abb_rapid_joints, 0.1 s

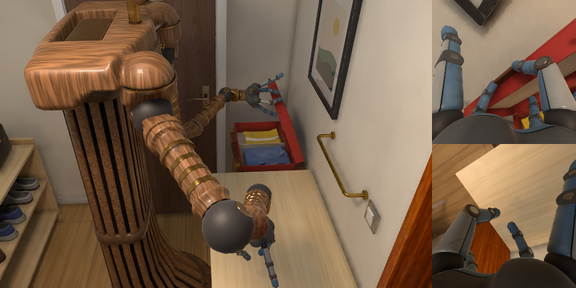R joints 69 88 -135 132 54 -60 55, 401 -326 239, 0 0 -100, 94 33 0, 30, tips 0 -25 179, 144 0 159, 0 25 178, -145 0 159. L joints 78 0 -27 103 76 -53 19, 649 590 377, 100 0 -6, 0 -100 0, 53, tips 0 37 178, 124 0 174, 0 -36 177, -116 0 177. Torso joints 575. Base. Camera 223 -1177 1341, 4 81 -58, 100 -6 -1
T_ROB_R: MoveAbsJ [68.8,88.5,-135.0,132.4,54.5,-59.7,54.7], vmax, fine, tool0;
T_ROB_R: g_MoveTo 30.4;
T_ROB_R: Set_thumb [0.0,-25.1,178.8];
T_ROB_R: Set_index [144.1,0.0,159.3];
T_ROB_R: Set_middle [0.0,24.9,178.5];
T_ROB_R: Set_ring [-144.5,0.0,159.0];
T_ROB_L: MoveAbsJ [78.1,-0.3,-27.0,103.0,75.6,-53.4,18.8], vmax, fine, tool0;
T_ROB_L: g_MoveTo 53.5;
T_ROB_L: Set_thumb [0.0,37.1,178.1];
T_ROB_L: Set_index [123.8,0.0,174.3];
T_ROB_L: Set_middle [-0.2,-35.9,177.3];
T_ROB_L: Set_ring [-116.1,0.1,177.1];
Set_torso [575.0];
Set_base [0.0,0.0,0.0];

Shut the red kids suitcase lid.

T_ROB_R: g_MoveTo 30.6;
T_ROB_R: Set_thumb [0.0,-25.4,179.4];
T_ROB_R: Set_index [146.2,0.0,157.3];
T_ROB_R: Set_middle [0.4,25.7,179.2];
T_ROB_R: Set_ring [-146.3,0.0,157.3];
T_ROB_L: MoveAbsJ [78.9,-1.6,-25.7,103.9,76.1,-55.4,17.8], vmax, fine, tool0;
T_ROB_L: g_MoveTo 38.5;
T_ROB_L: Set_thumb [0.0,17.3,169.1];
T_ROB_L: Set_index [129.6,0.0,170.2];
T_ROB_L: Set_middle [-0.1,-7.8,163.4];
T_ROB_L: Set_ring [-115.7,0.1,177.3];
Set_base [-0.1,-0.1,0.0];
